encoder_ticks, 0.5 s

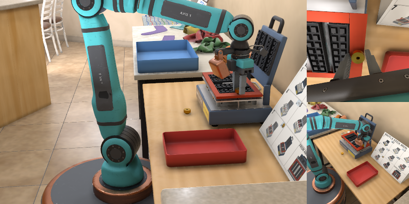R joints -9 -12 118 0 74 148, 519 72 143, 0 0 -100, 65 -76 0, 34. Camera 764 -1367 639, -35 87 -35, 93 36 -3
1945,1912,3385,2047,2892,3738,34

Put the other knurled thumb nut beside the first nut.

1945,1912,3385,2046,2894,3740,0
